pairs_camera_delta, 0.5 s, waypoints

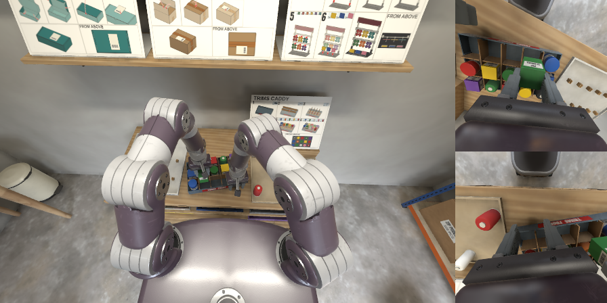R 42 172 878, 0 57 82, -98 15 -10, 50. L -123 104 872, 0 57 82, -98 15 -11, 43. Base. Camera 1757, 0 -57 -82

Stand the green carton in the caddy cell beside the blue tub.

R: position x=+0 y=+0 z=+0 | L: position x=-1 y=+19 z=+21 grip=-11 | base forward=+0 left=+0 turn_left=+0.0
